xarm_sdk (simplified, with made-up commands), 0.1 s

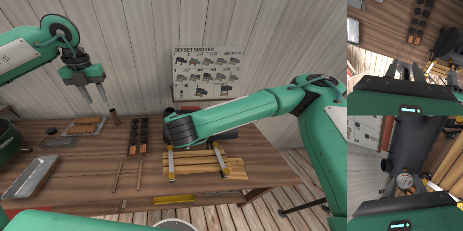R 488 38 297, 70 13 -71, -51 -60 -61, 48. L 477 337 433, -1 0 -100, 34 -94 0, 42. Base. Head 6 41. Camera 139 11 675, 75 8 -66, 10 -99 0
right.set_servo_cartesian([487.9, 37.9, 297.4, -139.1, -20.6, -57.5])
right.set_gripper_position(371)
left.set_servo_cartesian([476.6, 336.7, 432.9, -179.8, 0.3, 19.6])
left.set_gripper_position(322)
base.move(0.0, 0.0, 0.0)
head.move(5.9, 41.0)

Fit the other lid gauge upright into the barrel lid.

right.set_servo_cartesian([507.7, 41.0, 279.7, -138.9, -21.0, -57.5])
right.set_gripper_position(294)
left.set_servo_cartesian([476.8, 336.7, 432.7, -179.7, 0.4, 19.6])
base.move(0.0, 0.1, 0.0)
head.move(5.8, 41.0)
